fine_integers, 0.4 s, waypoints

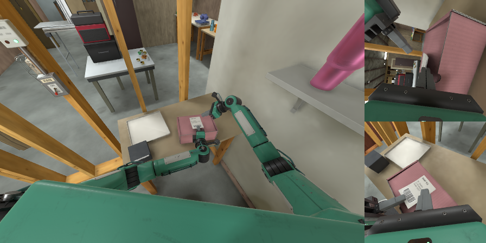R 703 -67 995, 15 69 -71, 98 -22 -1, 0. L 622 -40 947, 96 12 -23, -23 -6 -97, 0. Base. Head 7 50. Camera 133 8 1589, 64 8 -77, 12 -99 0
70297,-6734,99506,-19797,-15803,-8048,0,62213,-3990,94680,-14714,12568,-10259,18,0,0,0,1179,8681

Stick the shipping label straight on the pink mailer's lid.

71257,-2089,96006,-19822,-15797,-8089,7,62015,-4014,94480,-15058,12824,-10088,0,0,-1,4,1173,8680
